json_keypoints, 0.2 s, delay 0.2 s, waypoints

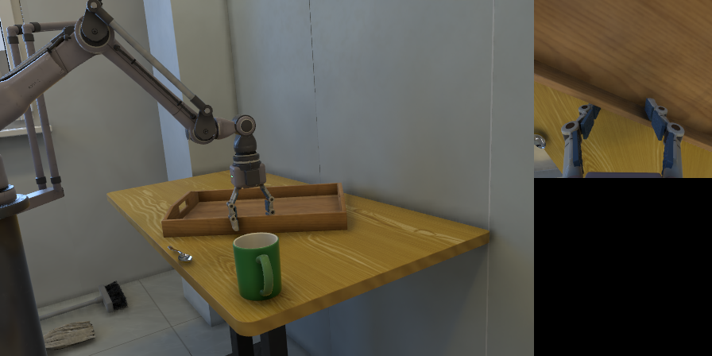R 448 325 757, 0 0 -100, 84 54 0, 74. Camera 773 -634 1078, -27 94 -21, 96 26 -9
{"arm": {"points": [448.3, 325.1, 877.5, 408.7, 299.6, 757.5, 487.6, 350.7, 757.4]}}

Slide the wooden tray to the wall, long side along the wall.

{"arm": {"points": [449.1, 299.0, 877.2, 405.1, 286.8, 757.3, 493.0, 309.8, 757.2]}}
